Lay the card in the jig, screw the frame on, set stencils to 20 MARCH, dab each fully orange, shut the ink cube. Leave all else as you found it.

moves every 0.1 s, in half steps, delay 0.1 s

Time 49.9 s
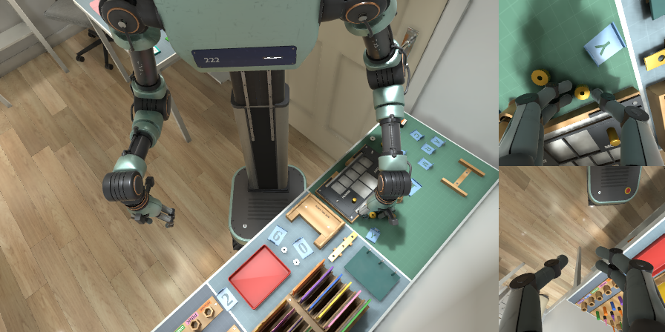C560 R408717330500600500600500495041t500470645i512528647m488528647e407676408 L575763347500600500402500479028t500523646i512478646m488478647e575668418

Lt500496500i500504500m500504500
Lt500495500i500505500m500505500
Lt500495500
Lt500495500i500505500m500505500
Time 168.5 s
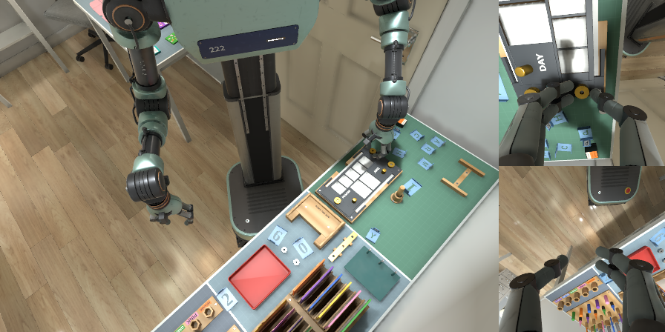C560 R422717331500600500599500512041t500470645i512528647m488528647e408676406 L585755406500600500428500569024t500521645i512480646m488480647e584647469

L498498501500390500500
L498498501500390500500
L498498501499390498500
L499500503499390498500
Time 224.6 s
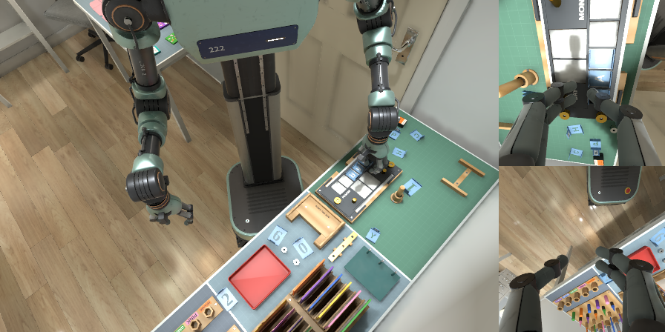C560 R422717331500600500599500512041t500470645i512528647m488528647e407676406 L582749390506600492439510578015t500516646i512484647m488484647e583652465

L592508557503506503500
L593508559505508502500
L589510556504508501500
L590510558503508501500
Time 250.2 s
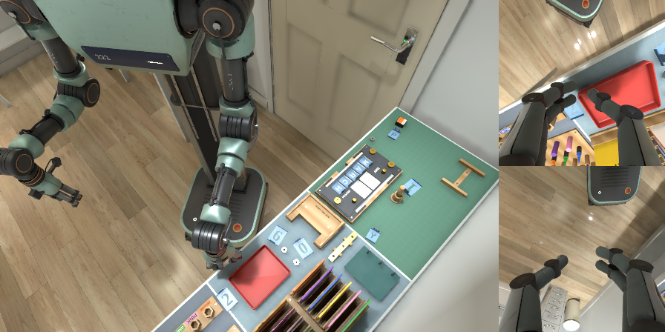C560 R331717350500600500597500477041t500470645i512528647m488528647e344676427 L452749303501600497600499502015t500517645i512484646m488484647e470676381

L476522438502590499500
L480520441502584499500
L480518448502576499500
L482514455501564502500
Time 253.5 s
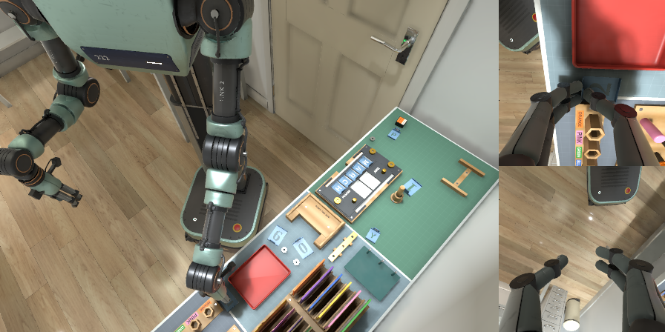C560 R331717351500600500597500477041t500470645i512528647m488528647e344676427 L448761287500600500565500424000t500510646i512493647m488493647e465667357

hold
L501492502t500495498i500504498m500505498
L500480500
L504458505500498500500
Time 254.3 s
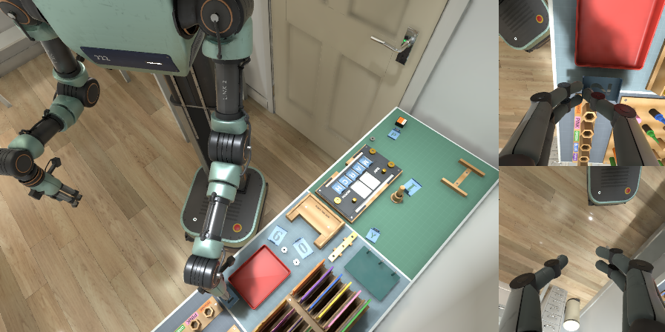C560 R331717351500600500597500477041t500470645i512528647m488528647e344676427 L452746290500600500572500431000t500509645i512493646m488494647e472673369

L598492563500436500500
L603500564500432500500
L603502564500432500500
L601500564500434500500
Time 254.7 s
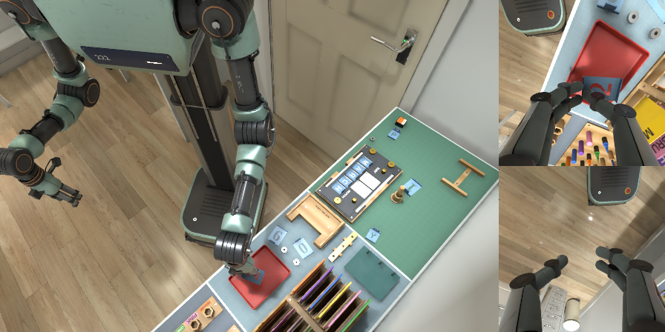C560 R331717351500600500597500477041t500470645i512528647m488528647e344676427 L473745304500600499596500473000t500509645i512493646m488494647e491675383

L599500565501432502500
L598502563501432502500
L601502564500432500500
L603500566500432500500
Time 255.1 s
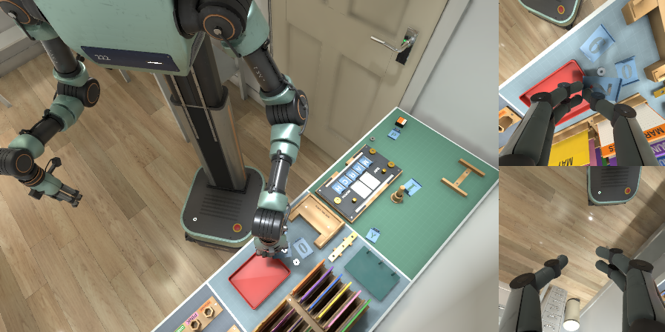C560 R331717351500600500597500477041t500470645i512528647m488528647e344676427 L495745317500600499597500523000t500509645i512493646m488494647e514668395

L601500564500432500500
L598500563500432500500
L599502565501430502500
L599502565501428502500
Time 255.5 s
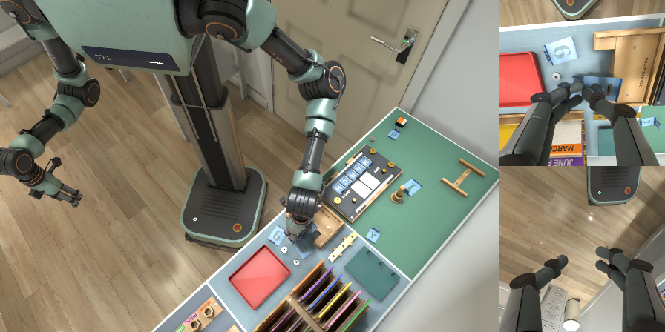C560 R331717351500600500597500477041t500470645i512528647m488528647e344676427 L517746331500600499574500567000t500509645i512493646m488494647e535650402

L601500564500428500500
L601500564500428500500
L596500564500428500500
L599500565500426500500
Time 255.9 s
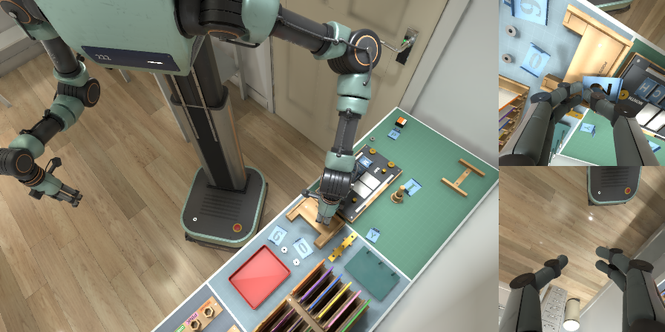C560 R331717351500600500597500477041t500470645i512528647m488528647e344676427 L539746345500600500528501596000t500509645i512493646m488494647e548630401

L596500564500430500500
L599500565500430500500
L599502565500430500500
L596502564499430498500
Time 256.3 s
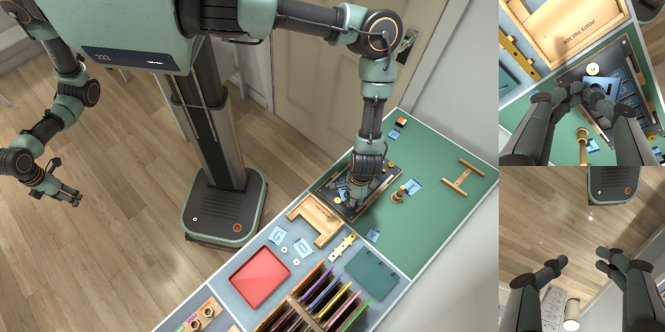C560 R331717351500600500597500477041t500470645i512528647m488528647e344676427 L561747359500600500475500597000t500509645i512493646m488494647e552620400

L584504558497442497500
L571508552494454496500
L555510542492466494500
L540508530494478494500
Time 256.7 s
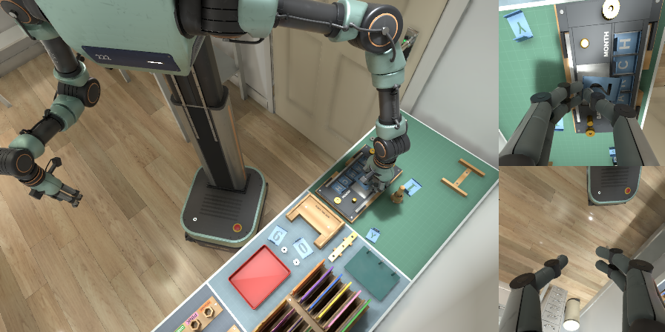C560 R331717351500600500597500477041t500470645i512528647m488528647e344676427 L578749370502600497439504579000t500509645i512493646m488494647e551622405

L519504517497490497500
hold
hold
hold
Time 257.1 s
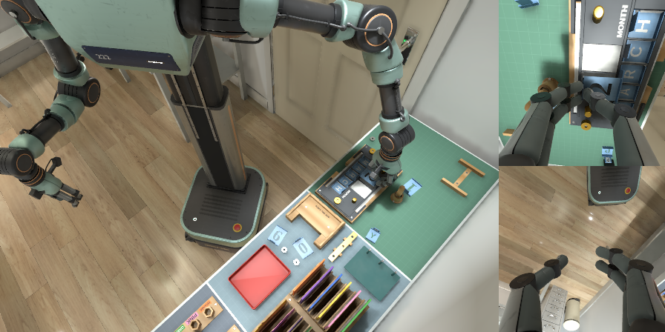C560 R331717351500600500597500477041t500470645i512528647m488528647e344676427 L582750373504600495433507574000t500509645i512493646m488494647e550624406

hold
hold
L496496499
hold
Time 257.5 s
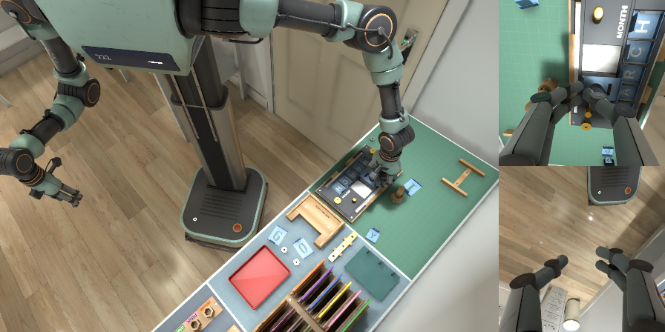C560 R331717351500600500597500477041t500470645i512528647m488528647e344676427 L582750373504600495433507574000t500509645i512493646m488494647e550624406

hold
hold
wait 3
L504502501503500509500
L508508499507502521500
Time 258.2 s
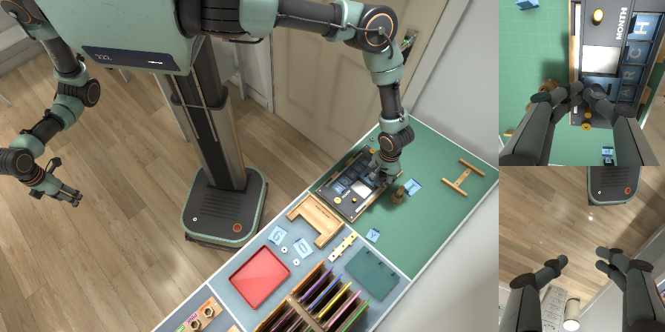C560 R331717351500600500597500477041t500470645i512528647m488528647e344676427 L582750373504600495433506574000t500509645i512493646m488494647e550625406

L506510498507502525500
L504510499505502521500
L500512500503502514500
L498512501t500495498i500503500
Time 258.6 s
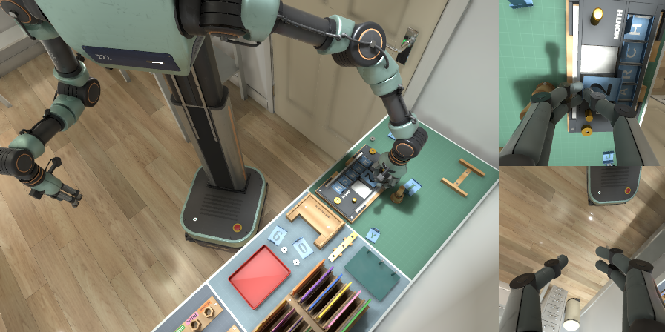C560 R331717351500600500597500477041t500470645i512528647m488528647e344676427 L583752372487599500435492575000t500509645i512493646m488494647e545637402

L499508503
L499504503
L503502501
L506500500
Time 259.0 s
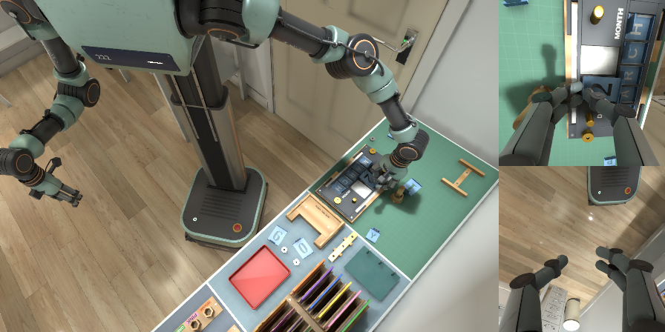C560 R331717351500600500597500477041t500470645i512528647m488528647e344676427 L583754372486599500435491575000t500509645i512493647m488494647e543640400

L504500501501500496500
L501500502499498492500
L499500503497498484500
L495502504495500479500
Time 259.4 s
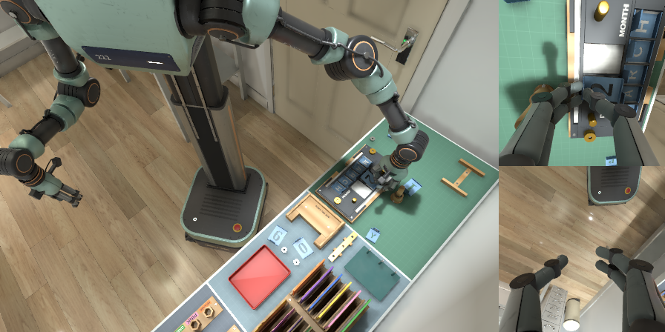C560 R331717351500600500597500477041t500470645i512528647m488528647e344676427 L584755372490600500434494575000t500509645i512493647m488494647e544638403

L491502505493500479500
L491502505492500482500
L493502505494500487500
L494502502
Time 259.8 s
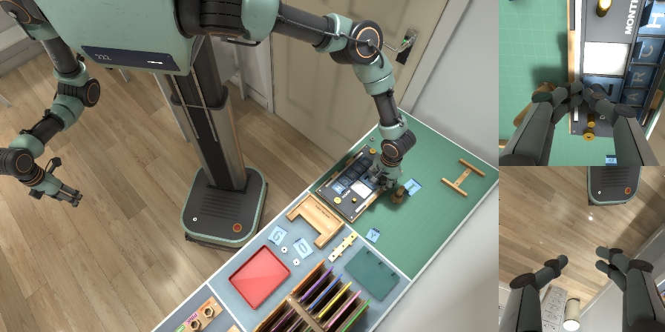C560 R331717351500600500597500477041t500470645i512528647m488528647e344676427 L583756372505600495434507575000t500509645i512493647m488494647e546633408

L496500501497500499500
Li500504498
hold
hold
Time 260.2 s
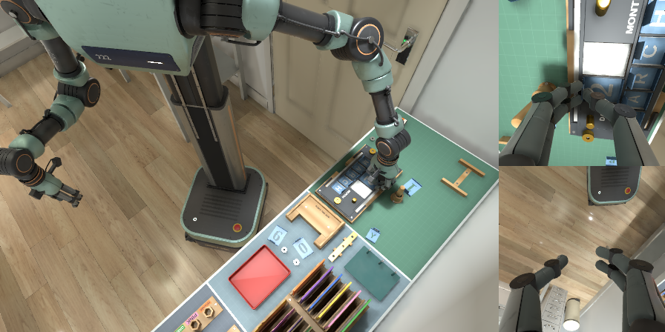C560 R331717351500600500597500477041t500470645i512528647m488528647e344676427 L583756372506600493434509575000t500509645i512493647m488494647e546633408

L500498500
hold
L500498500
hold
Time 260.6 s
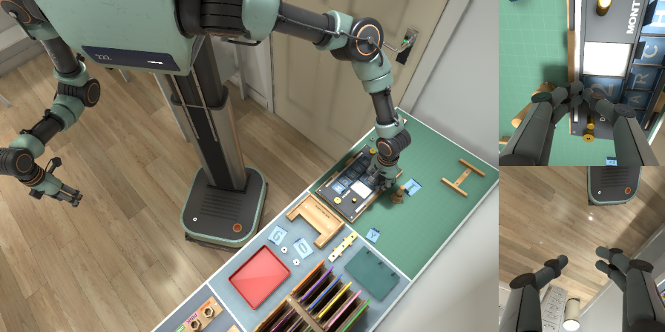C560 R331717351500600500597500477041t500470645i512528647m488528647e344676427 L583756372506600493434509575000t500509645i512493647m488494647e546633408

hold
hold
Lt500497499i500502499m500502499
Lt500501500i500501500m500501500
Lt500502500i500498500m500498500
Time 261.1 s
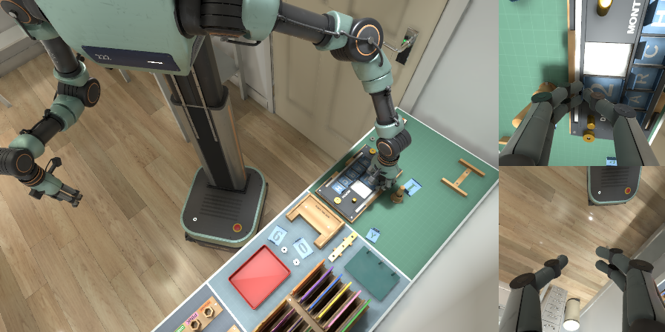C560 R331717351500600500597500477041t500470645i512528647m488528647e344676427 L583756372506600493434509575000t500509645i512493647m488494647e546633408

Lt500503500i500497500m500497500
Lt500504500i500496500m500496500
Lt500507500i500492500m500492500
Lt500504500
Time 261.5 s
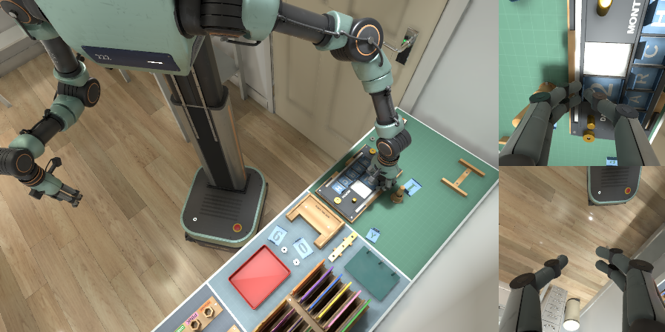C560 R331717351500600500597500477041t500470645i512528647m488528647e344676427 L583756372506600493434509575005t500513646i512490647m488491647e546633408

hold
Lt500501500
hold
L498488501
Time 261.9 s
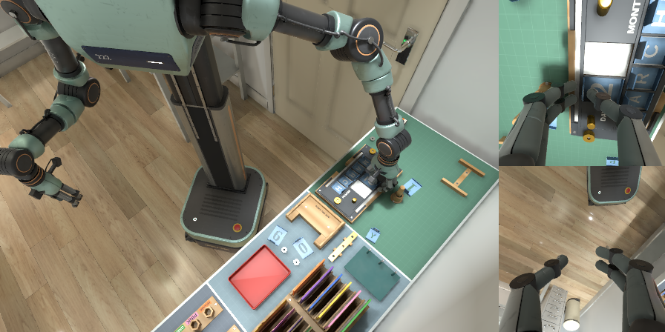C560 R331717351500600500597500477041t500470645i512528647m488528647e344676427 L583756372506600493434509575015t500516646i512484647m488485647e546633408

L498474501
L489462493501514497500
L470456481503538497500
L447466470506562498500
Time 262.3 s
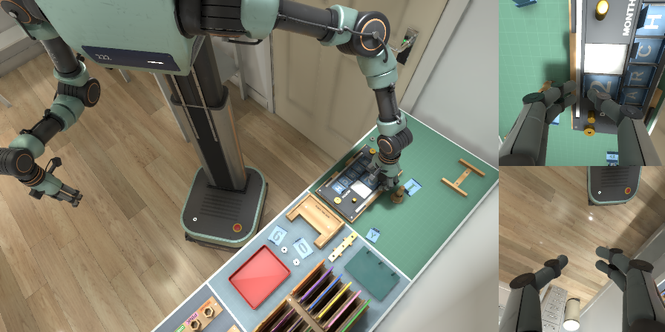C560 R331717351500600500597500477041t500470645i512528647m488528647e344676427 L582751371506600493440509580015t500517646i512484647m488485647e551623405

L432484462506578498500
L428496457506586498500
L428500457508590497500
L428502457505590496500
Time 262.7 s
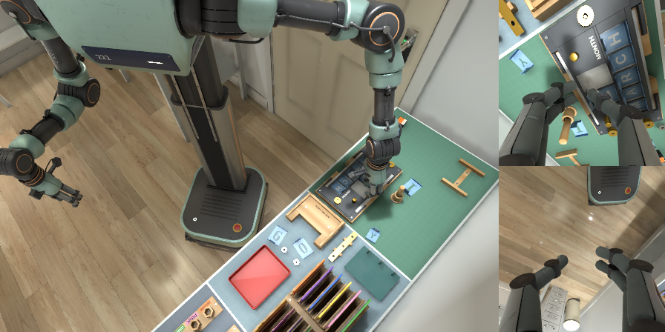C560 R331717351500600500597500477041t500470645i512528647m488528647e344676427 L568748362505600495495505600015t500517646i512484647m488485647e552620401

L428502457506590498500
L428500457506590498500
L428500457504588499500
L428502457504588499500
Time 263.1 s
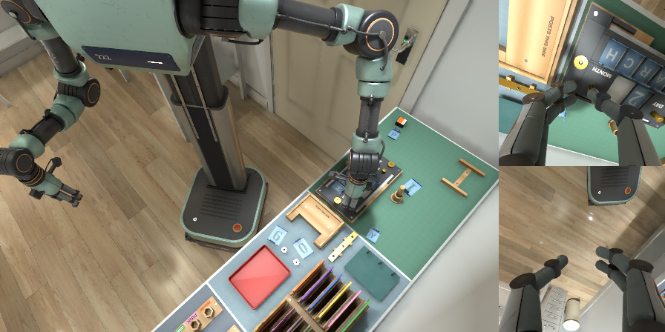C560 R331717351500600500597500477041t500470645i512528647m488528647e344676427 L552749353504600496559501581015t500517646i512484647m488485647e549627403

L426502458504590499500
L429500459504588499500
L428500457504590499500
L428502457504592499500
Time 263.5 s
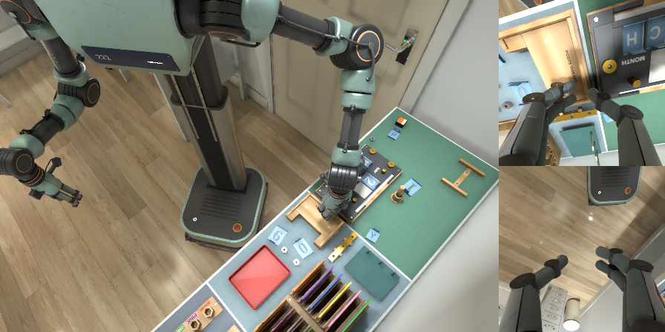C560 R331717351500600500597500477041t500470645i512528647m488528647e344676427 L537749343502600497596498526015t500517646i512484647m488485647e543640404

L428502457504590499500
L428502457503590501500
L428500457503592501500
L431502460503586501500
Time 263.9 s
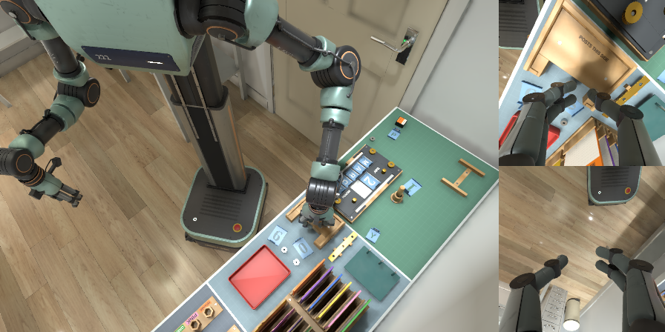C560 R331717351500600500597500477041t500470645i512528647m488528647e344676427 L521750333501600499592499461015t500517646i512484647m488485647e532654402

L434504462503582501500
L450514471502564499500
L468528481500542500500
L484528491500522500500
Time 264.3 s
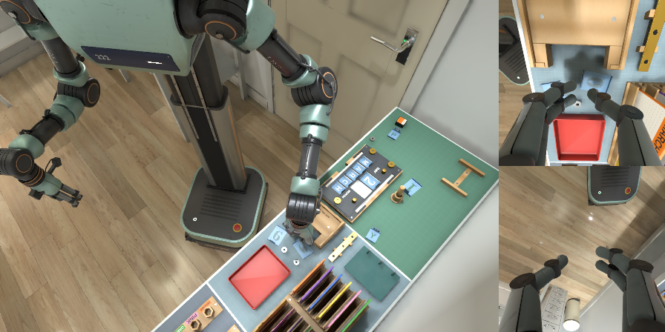C560 R331717351500600500597500477041t500470645i512528647m488528647e344676427 L509753326500600500559500419015t500517646i512484647m488485647e519664398

L493514498498510501500
hold
hold
hold
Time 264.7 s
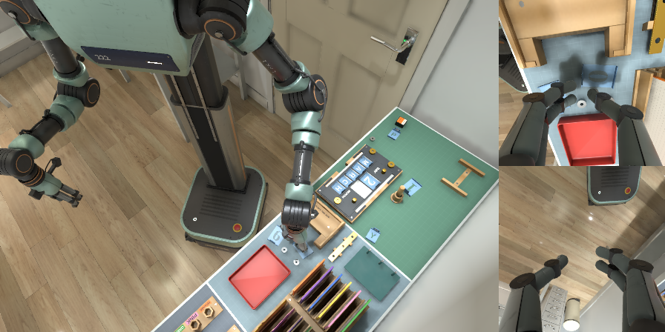C560 R331717351500600500597500477041t500470645i512528647m488528647e344676427 L508756325500600500553500415015t500517646i512484647m488485647e518666397

hold
hold
L501498502
L501498504
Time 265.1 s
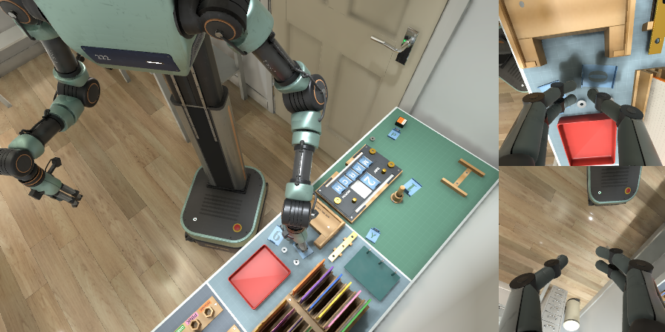C560 R331717351500600500597500477041t500470645i512528647m488528647e344676427 L508756325500600500553500415015t500517646i512484647m488485647e518665397

hold
L501498502
hold
hold
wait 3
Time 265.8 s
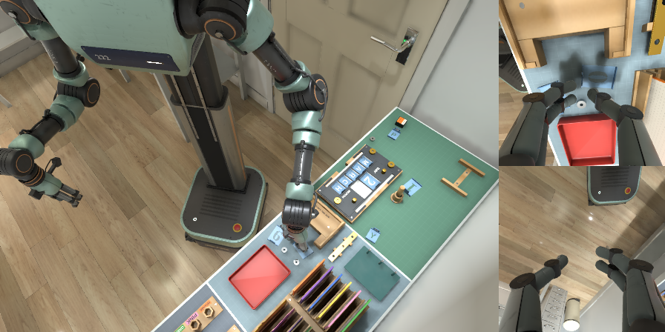C560 R331717351500600500597500477041t500470645i512528647m488528647e344676427 L508756325500600500553500415015t500517646i512484647m488485647e518665397

L512508509
L520516516
L515522514
L505522507
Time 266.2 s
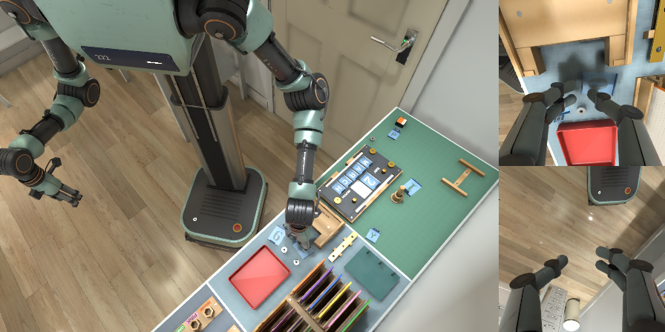C560 R331717351500600500597500477041t500470645i512528647m488528647e344676427 L511759327500600500553500415015t500517646i512484647m488485647e518665398

L498512501
hold
hold
hold
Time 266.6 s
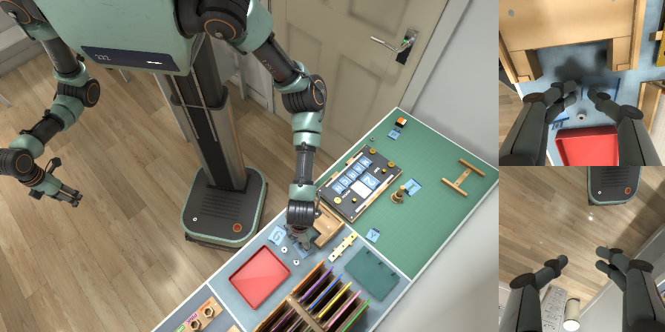C560 R331717351500600500597500477041t500470645i512528647m488528647e344676427 L511761327500600500553500415015t500517646i512484647m488485647e517666397

Lt500495500i500506500m500505500
Lm500506500
L501498502t500495500i500507499m500506499
Lt500495500i500507499m500506499
Lt500495500i500507500m500506500
